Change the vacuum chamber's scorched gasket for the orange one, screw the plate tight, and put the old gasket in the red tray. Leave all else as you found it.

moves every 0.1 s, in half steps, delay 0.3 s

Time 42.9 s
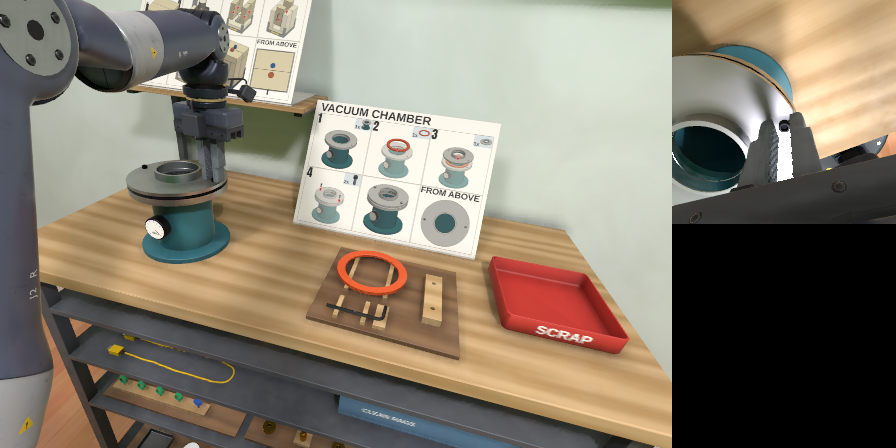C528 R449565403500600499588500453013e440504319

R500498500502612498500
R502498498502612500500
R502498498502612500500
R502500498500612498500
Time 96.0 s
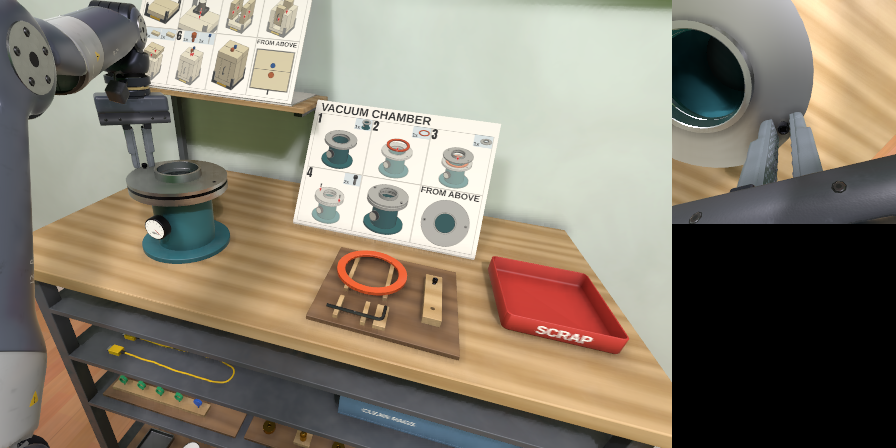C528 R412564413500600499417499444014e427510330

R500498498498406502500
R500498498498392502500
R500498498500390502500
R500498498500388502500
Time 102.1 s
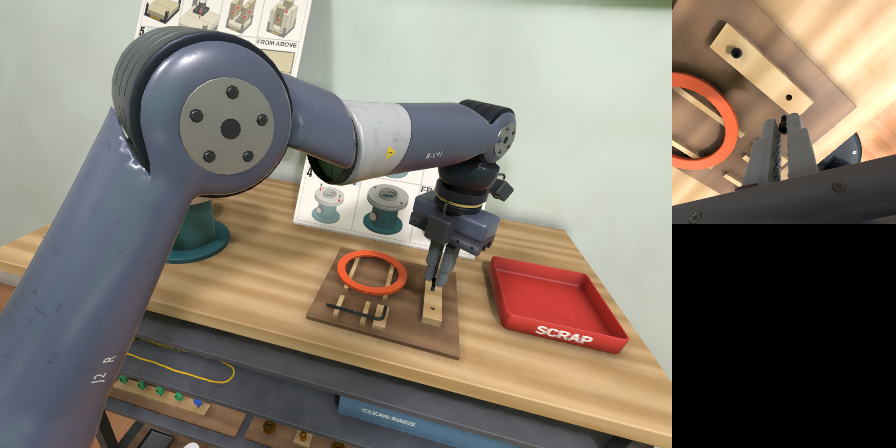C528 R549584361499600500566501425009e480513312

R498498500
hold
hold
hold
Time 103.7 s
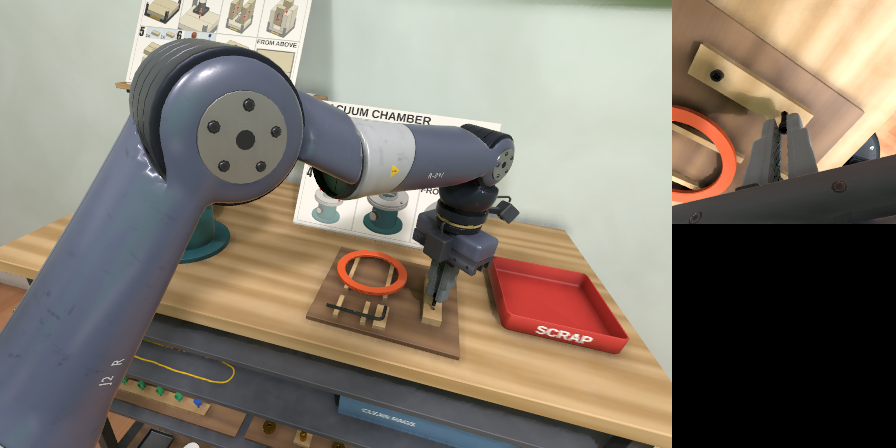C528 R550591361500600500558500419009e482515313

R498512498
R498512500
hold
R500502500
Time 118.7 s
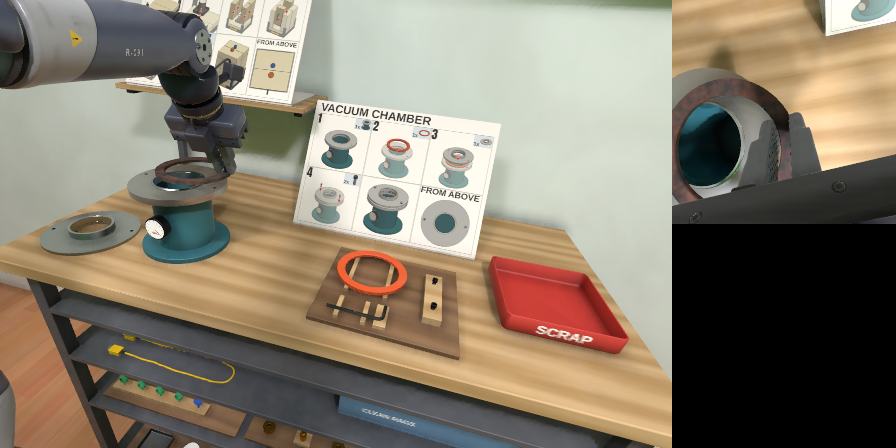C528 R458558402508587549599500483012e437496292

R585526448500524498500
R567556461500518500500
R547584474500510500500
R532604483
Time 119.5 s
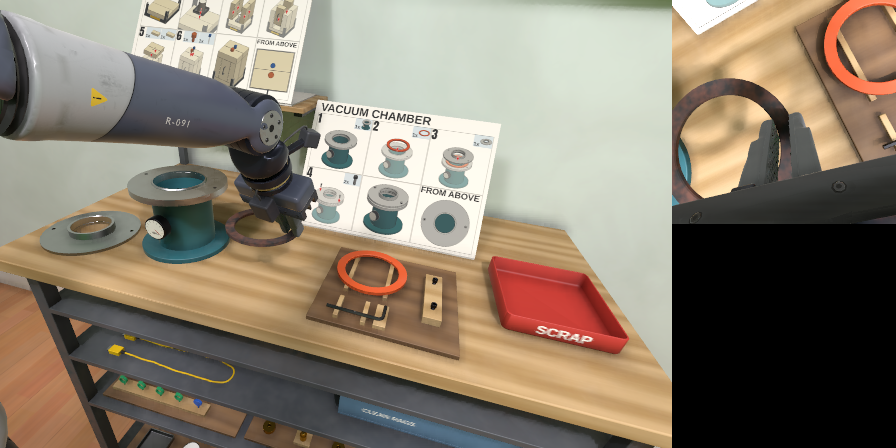C528 R489579383521587545590501456012e439495287

R500542498
R500526500
R500514500
hold
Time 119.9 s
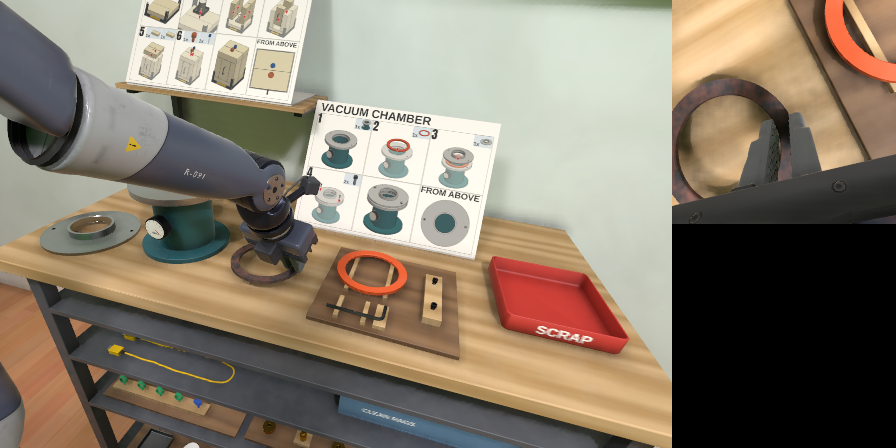C528 R490596382521587545590500456012e443497295

hold
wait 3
R498500500
hold
hold
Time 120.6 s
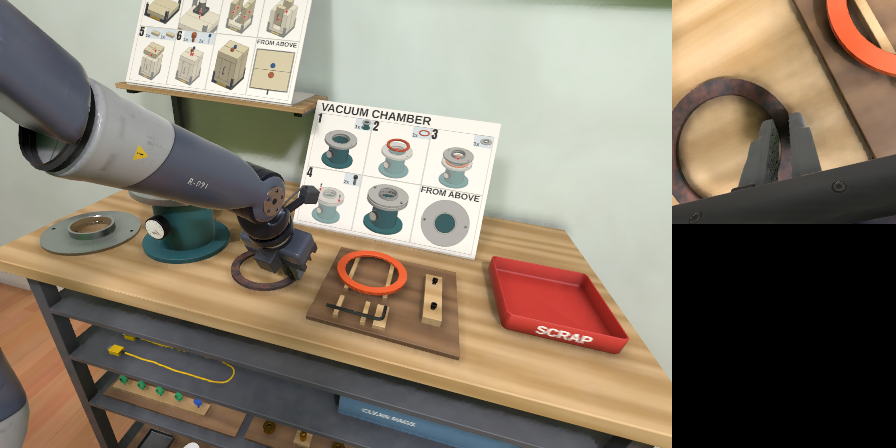C528 R490599382521587545590500456012e444497297

hold
R500496500500500500515
R500496500500500500512
hold
R500496498
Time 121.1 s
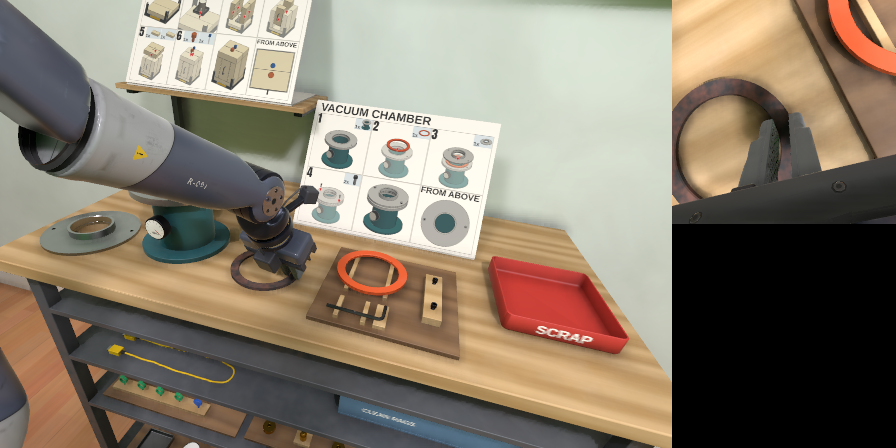C528 R490599383521587545590500456012e444497297

R500482498
R502466500
R506450499
R512440496500502500500
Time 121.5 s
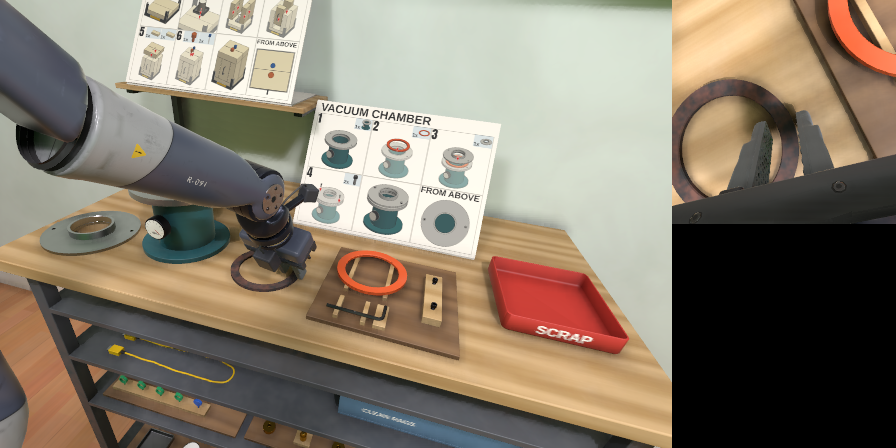C528 R490598383521587544590500456024e444497297

R527444492500506500500
R546456487500512500500
R572476483500518500500
R594494477500522498500
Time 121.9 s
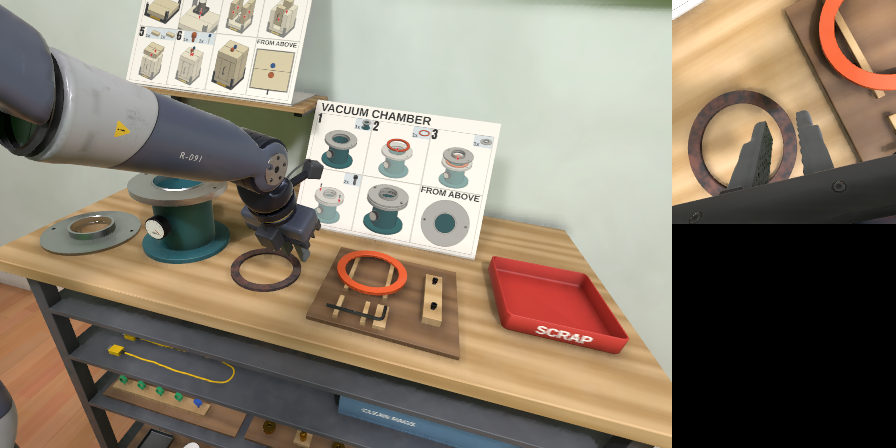C528 R492587382522587545589500455024e441496292

R605504473500524498500
R605508471502526498500
R597508475502524498500
R586506478502520498500
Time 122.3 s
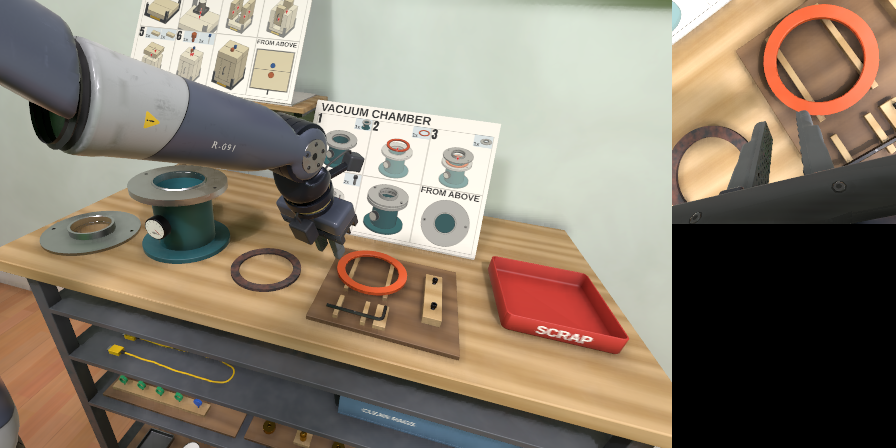C528 R509583378528587541582500443024e444496292

R564504482500516498500
R543502487500510498500
R519500495
R506500499500502500500
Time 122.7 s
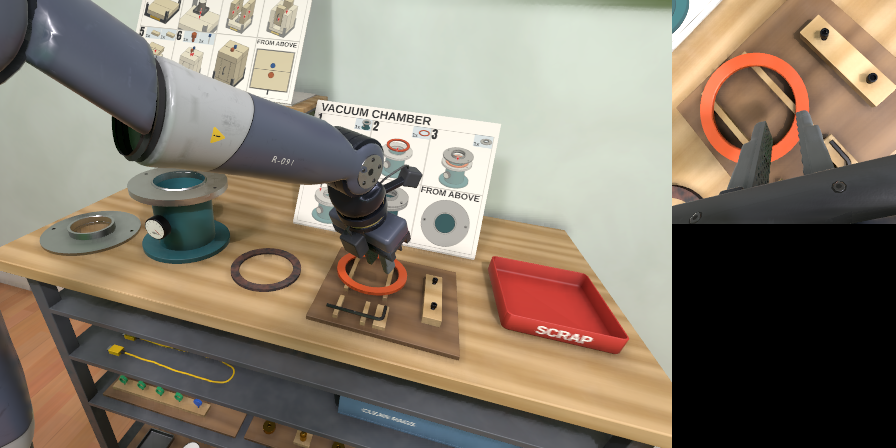C528 R529584372535586536572500430024e452498297

hold
hold
R505508505
R510520513
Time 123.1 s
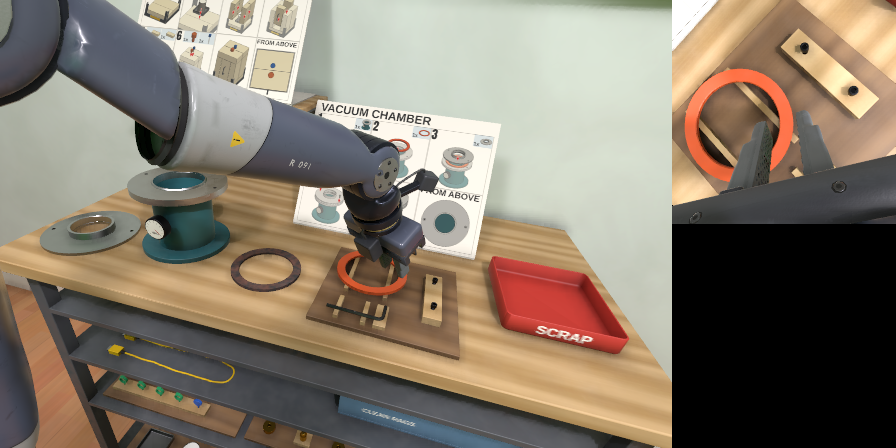C528 R533584371536586535569500428024e455499298

R515530518
R517534520502500498500
R514530514
R507522507
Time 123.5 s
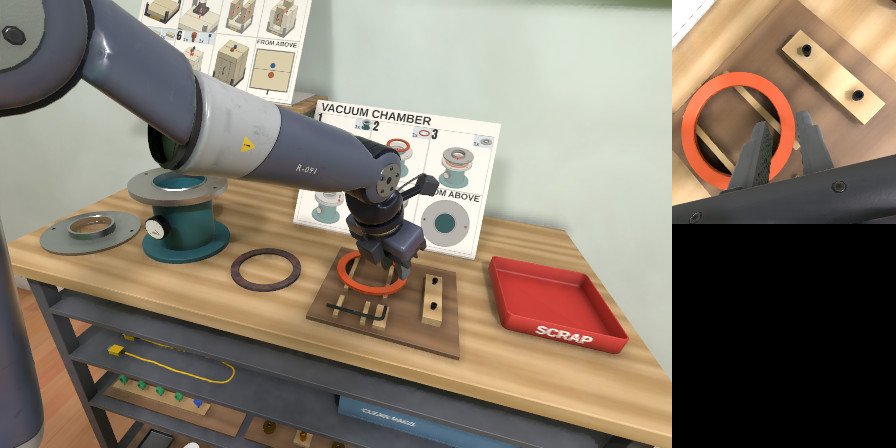C528 R535587373536586535569500428024e456500300

R502518502
R500516500
R500510500
hold
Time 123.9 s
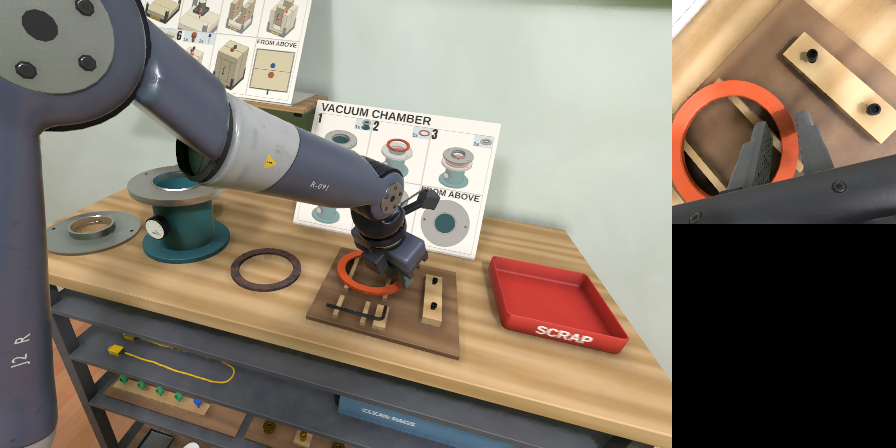C528 R537594376537586536569500428024e461502304

hold
hold
R500500498500500500475
hold
hold
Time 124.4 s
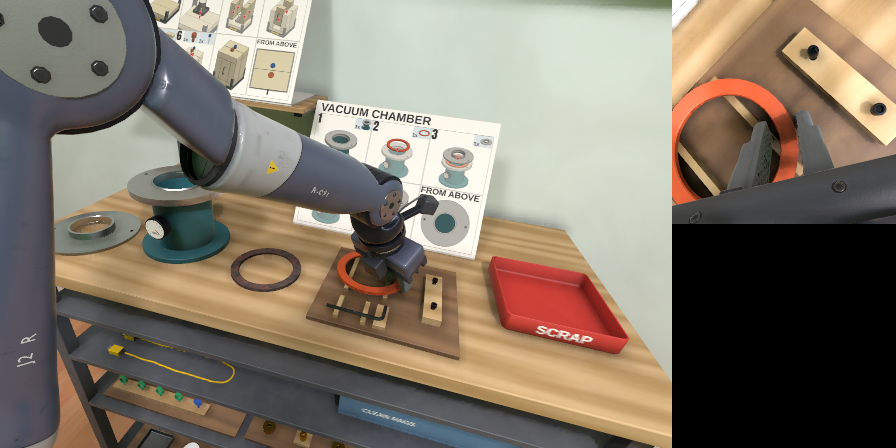C528 R537596376537586536569500428024e462503305

R498498500
hold
hold
R500490500
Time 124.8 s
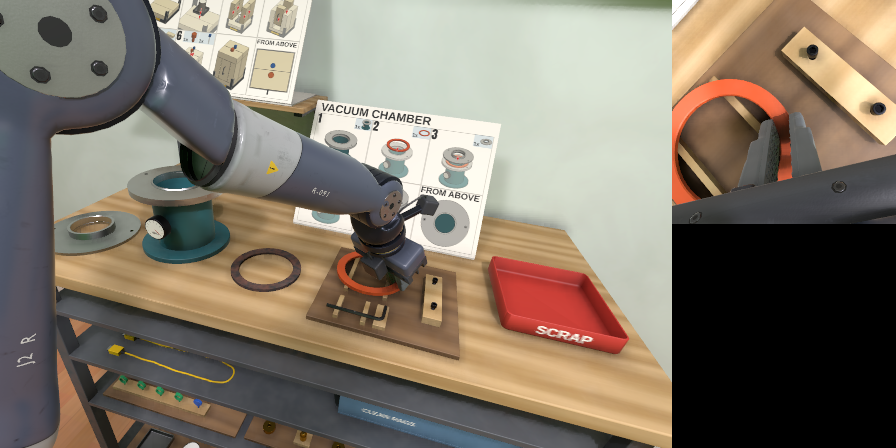C528 R537596376537586536569500428013e462503305

R500472500
R494454499500498500500
R484444502500496502500
R465440508500492502500
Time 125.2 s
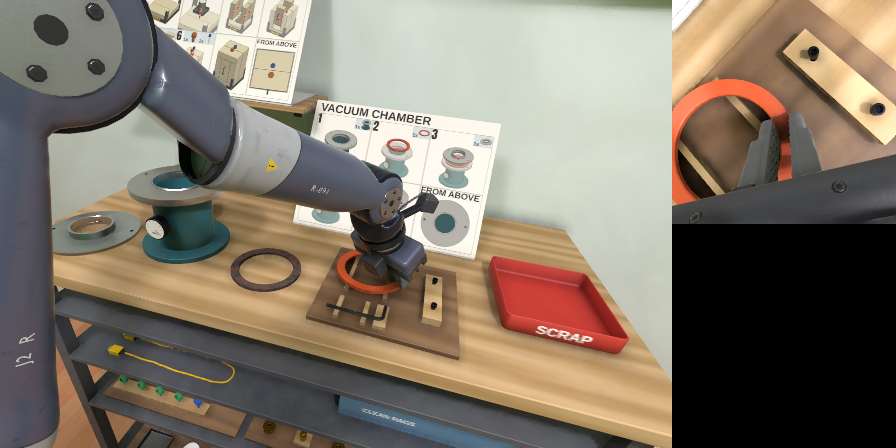C528 R537594376537586535569500428012e461502305

R438438516500486500500
R414434522500480500500
R402434523500476500500
R395436525500472502500
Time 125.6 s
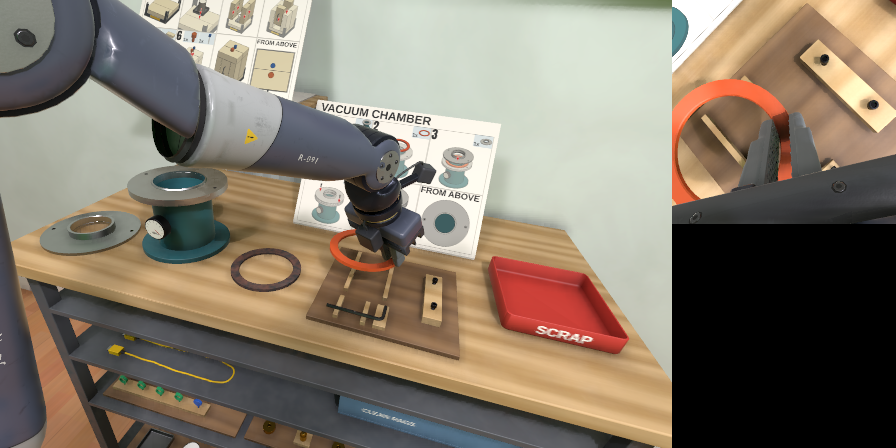C528 R532582377535586537573500431012e456500301

R393438525500472502500
R393442529500474502500
R394452531500474502500
R394466535500474502500
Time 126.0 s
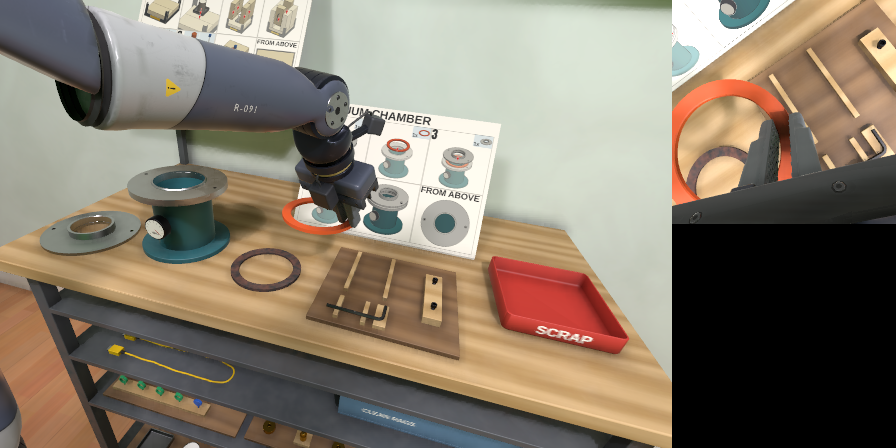C528 R510567383528586543584500446012e445497293

R397480540502476500500
R398494546502476500500
R396502547500476502500
R396504547500476502500
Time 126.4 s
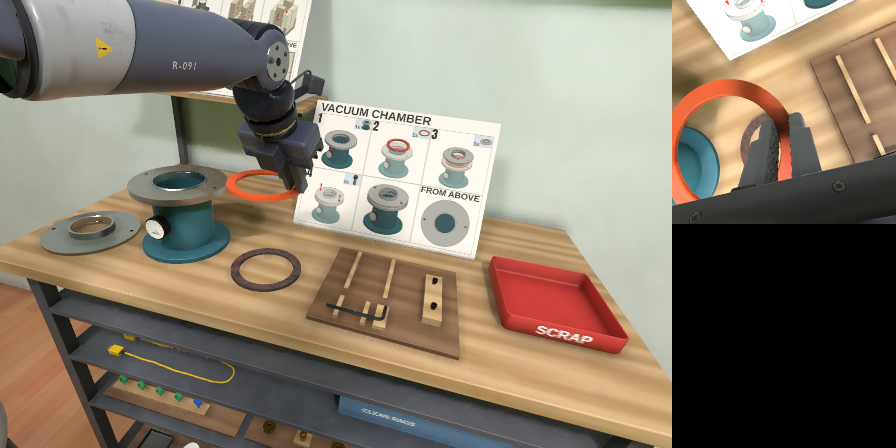C528 R486558390519586548593500463012e439495287

R396504549500476502500
R402506546500478502500
R410506543500478502500
R430512533500482500500
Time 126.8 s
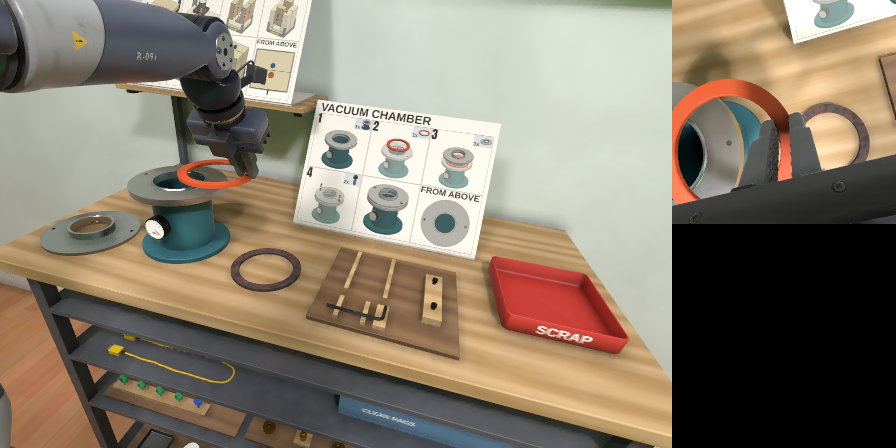C528 R463558400510586550598500480012e437495289

R462520518
R485520506502496502500
R496510501
hold
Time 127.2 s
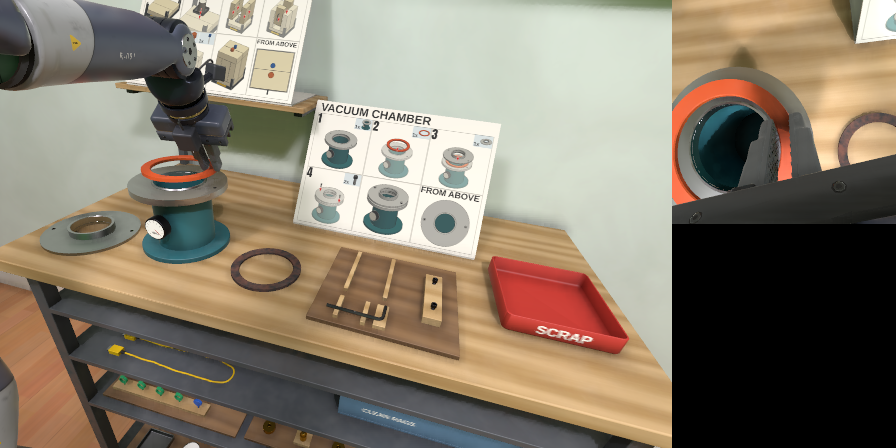C528 R446560409503586551600500494012e437496295

hold
R502506500
R502510502498500498500
R500510502
R500508500
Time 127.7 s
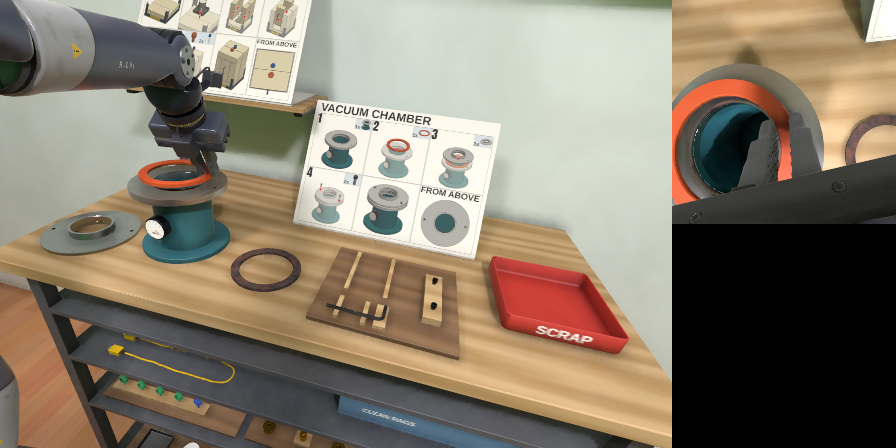C528 R445563409502586552600500495012e436496296

R502508498
R502508498
hold
R500500500
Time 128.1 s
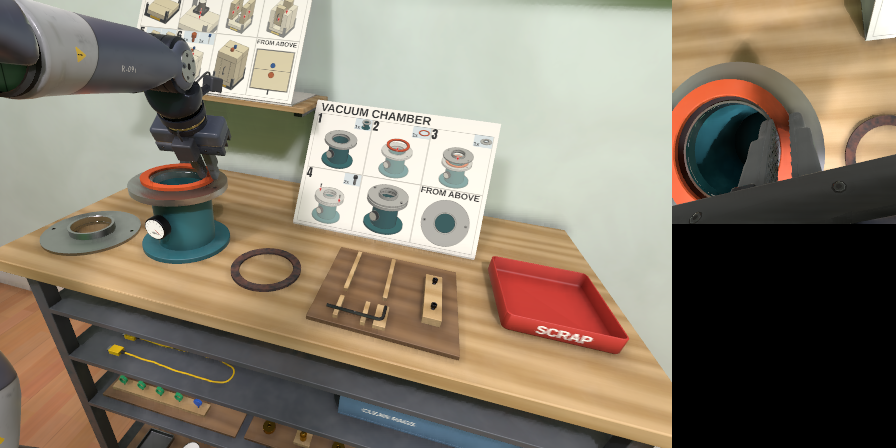C528 R445565410503586551600499495012e436497297

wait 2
R500498500500500500540
R500496500500500500540
R502496498500500500540
R502494498500500500540
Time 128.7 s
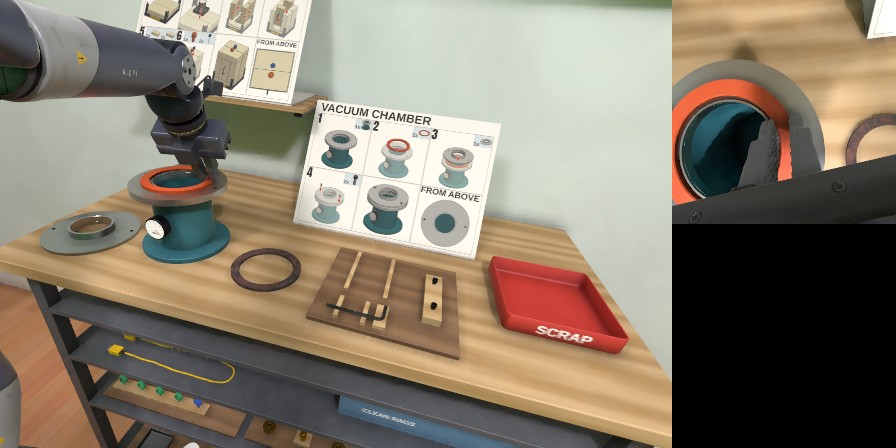C528 R445566409503586551600500495012e436497297

R500482498500500500540
R494470499500500500540
R479466497500498500540
R461470496500494500540
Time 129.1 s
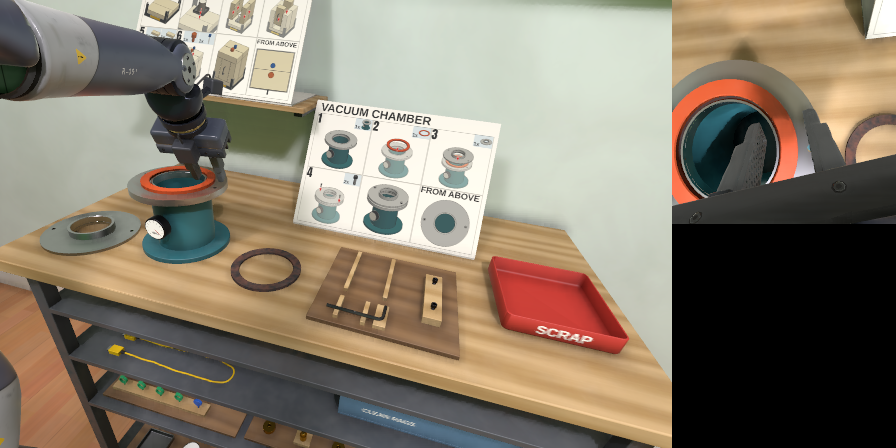C528 R445565409503586551600499495040e436497297

R430484493500488500533
R403494491500482500500
R395500488500480500500
R395502488498480500500
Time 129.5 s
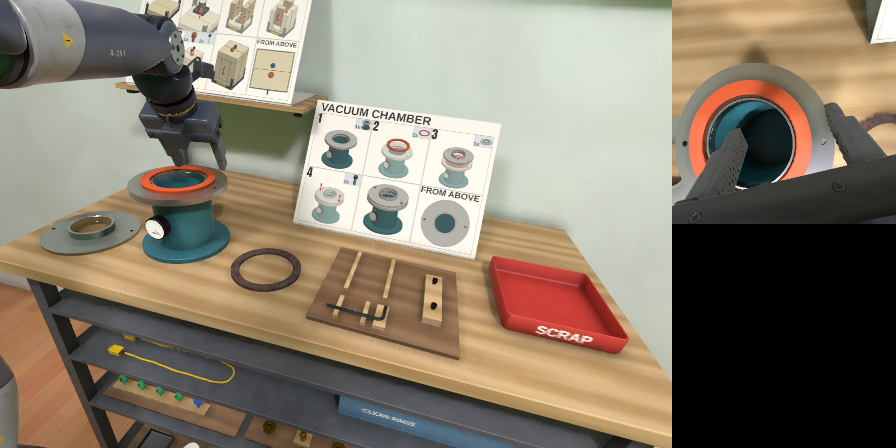C528 R440559409502586551600499497076e436496295

R393502489498482502500
R393502489498482502500
R397504488500482502500
R401508489500482502500
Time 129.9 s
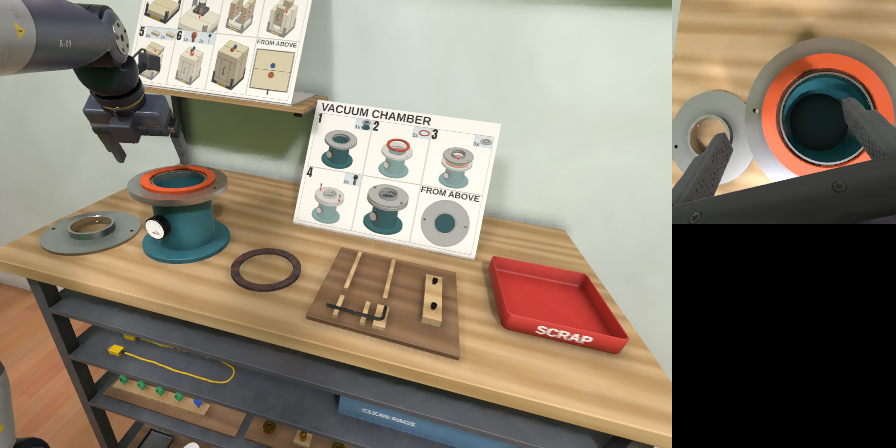C528 R418558407495586550599499511100e433496294

R416522491500484502500
R434540494498488500500
R457562495498492500500
R475580496500494502500
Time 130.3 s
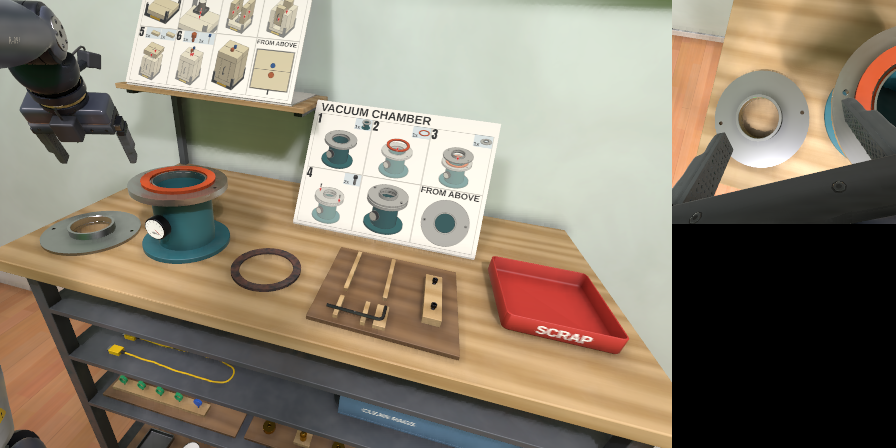C528 R394560405488587549597500524100e429497297

R489588498
R498588500
R500570500
R502546498
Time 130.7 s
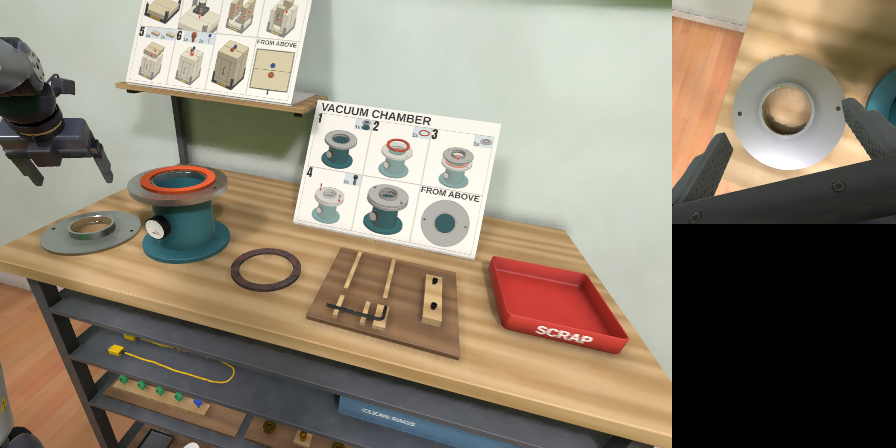C528 R383573404485587547595500531100e426498301

R502522498
hold
hold
hold
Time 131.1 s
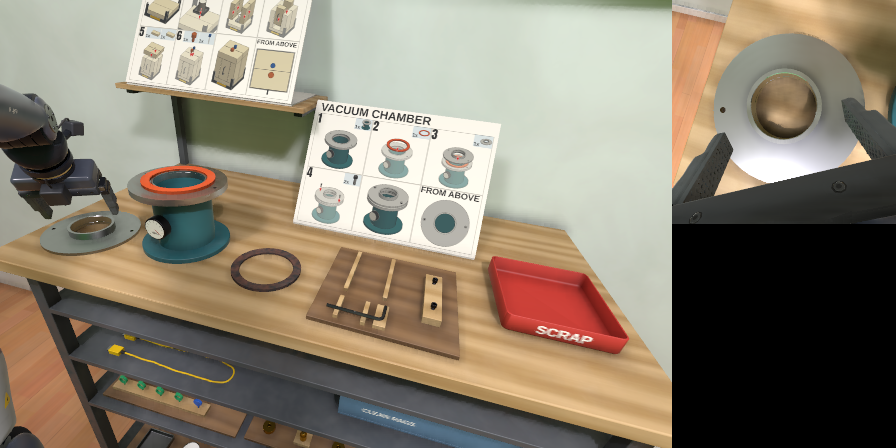C528 R383588404484587547595500531100e423500306

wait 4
R498510512
R492522526
R491530530500502500500
R492530526
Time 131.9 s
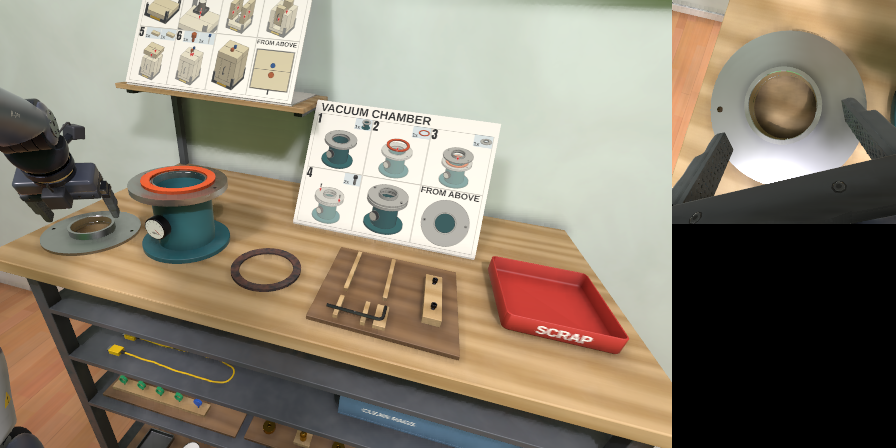C528 R383589404484587547595500531100e423500307

R494526515
R499522506
R502512500
R502504498
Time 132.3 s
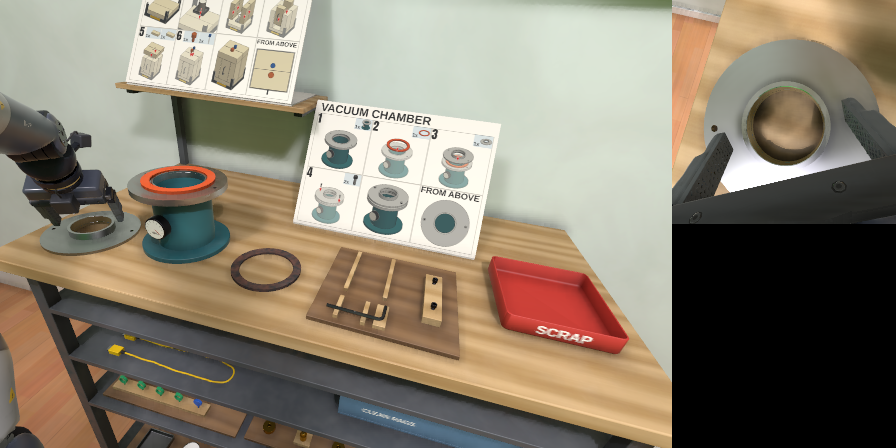C528 R381595410485587547595500530100e420503314

hold
hold
R502498500500500500460
R502498500500500500460
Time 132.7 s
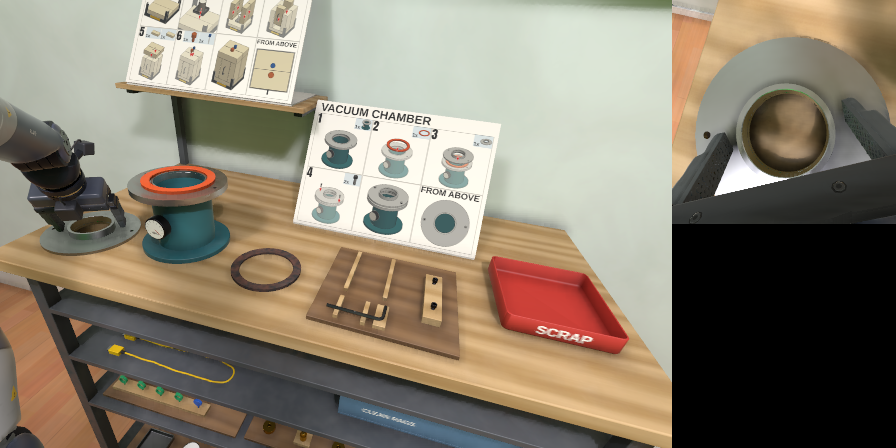C528 R381599410485587547595500530100e419504316

R502498498500500500460
R502498498500500500460
R502498498500500500460
R502498500500500500490
R502496500500500500490
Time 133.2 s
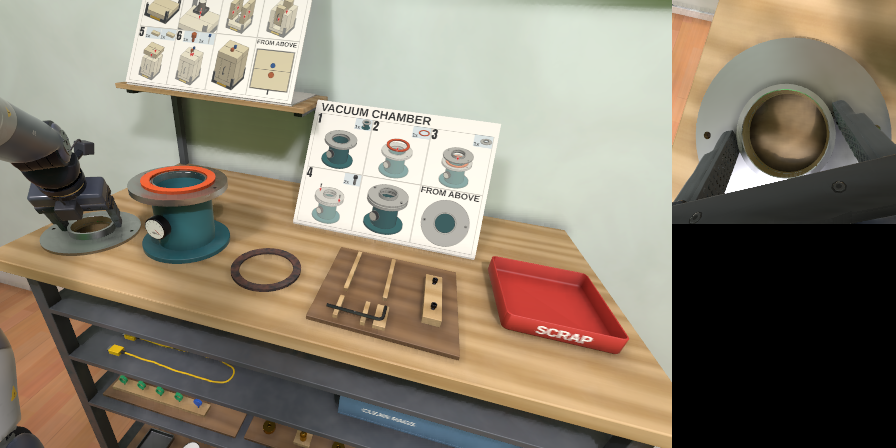C528 R381599410485587547595500530081e419504316

R502486500500500500490
R502470500500502500500
R500446500
R500432498
R501412496
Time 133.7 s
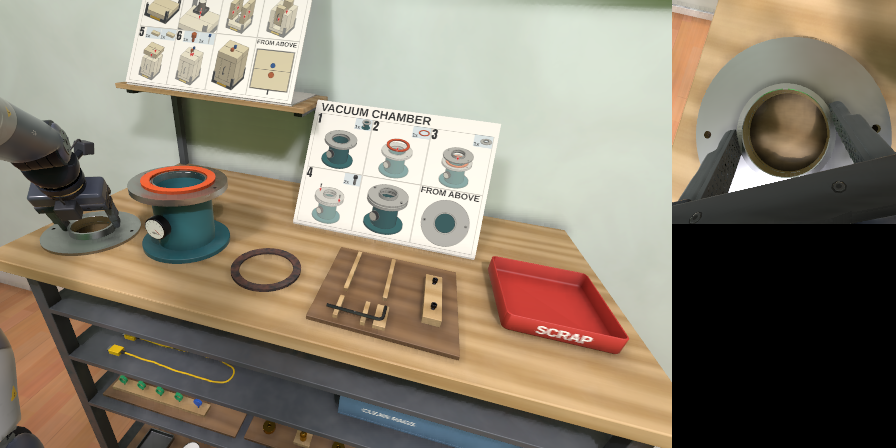C528 R381598410485587547595500530080e419504316

R503402495
R504398497
R504402499
R508404499
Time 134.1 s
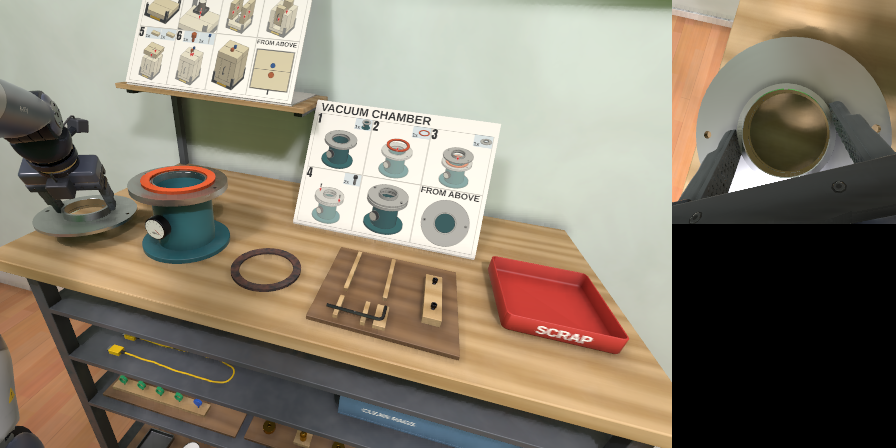C528 R381586410486587546596500530080e421502311

R514412498502504502500
R532432497502506502500
R550448498502510500500
R570468497502514500500
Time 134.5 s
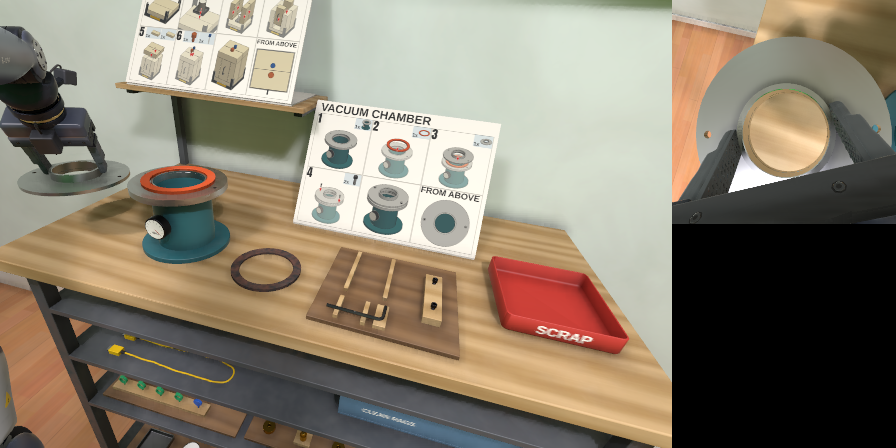C528 R381565410485587546595500530080e424499306

R585484497502516500500
R594492495502518500500
R595494497500518500500
R594494495500518500500
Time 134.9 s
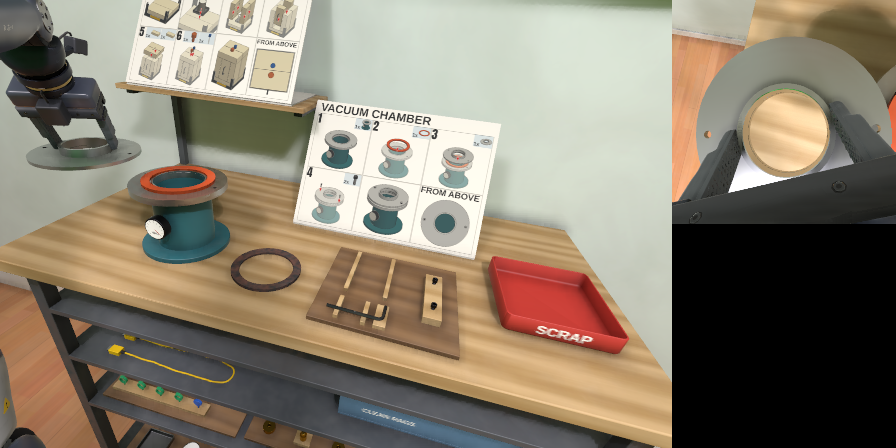C528 R391555410489587548597500522080e427498302

R594496495502518500500
R588494496502518500500
R580496495500516500500
R558504495500512500500
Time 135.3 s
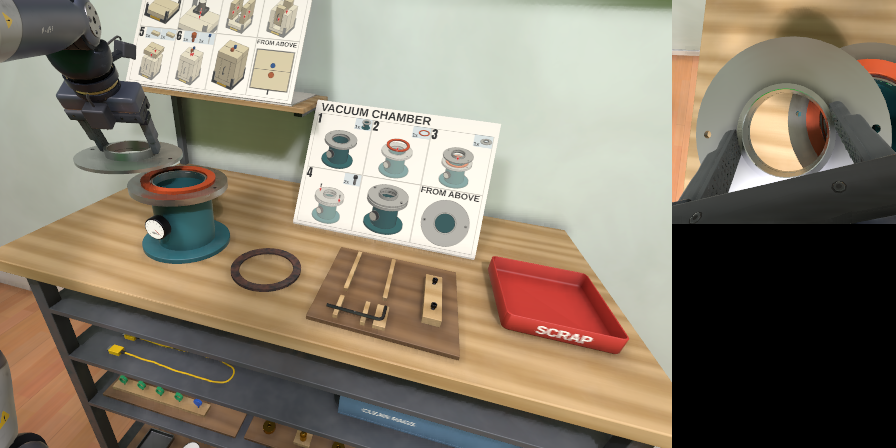C528 R412555410495587549600500509080e432497298

R536512496502508500500
R516518498
R506518497
R501508496
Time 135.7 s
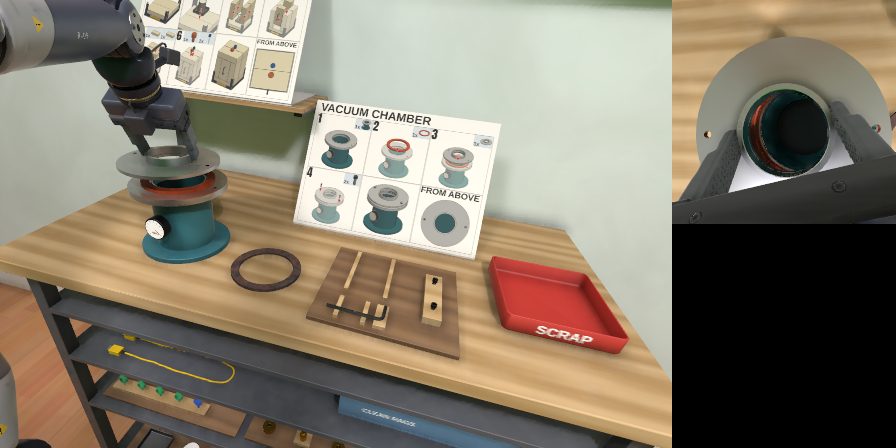C528 R429556409501587549600500497080e434496296

hold
hold
hold
R500498498
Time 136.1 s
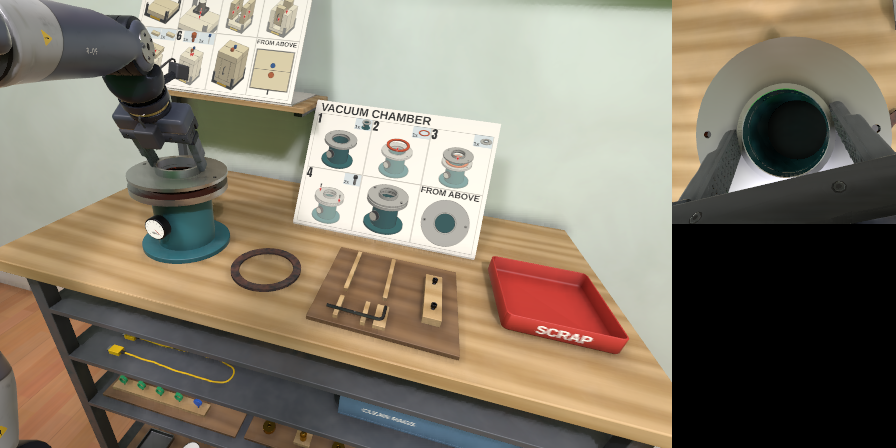C528 R431561409502587550600500496080e434497296

R499502496
R499504496
R499502496500500502500
R500502498
R502500498
